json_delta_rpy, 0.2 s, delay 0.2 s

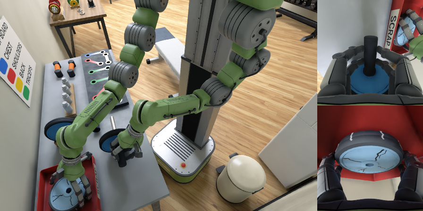R 740 -7 22, 48 14 -87, -28 96 0, 126, tips 19 -81 142, 18 80 143, -18 81 142, -18 -82 142. L 518 46 81, 45 -21 -87, 80 -34 50, 23, tips 18 20 145, 18 -19 145, -18 -20 145, -18 20 145. Base. Camera 611 383 731, -45 -48 -75, -71 70 -3

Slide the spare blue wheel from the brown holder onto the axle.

{"right": {"position": {"x": -1.1, "y": -2.0, "z": 25.8}, "rotation": {"roll": -0.1, "pitch": 0.1, "yaw": -0.5}, "thumb": {"thumb_x": -1.0, "thumb_y": -0.7, "thumb_z": -0.6}, "index": {"index_x": 0.0, "index_y": 0.5, "index_z": -0.8}, "middle": {"middle_x": 0.0, "middle_y": 3.4, "middle_z": -1.9}, "ring": {"ring_x": 0.0, "ring_y": -3.1, "ring_z": -1.8}}, "left": {"grip": 0.07}}
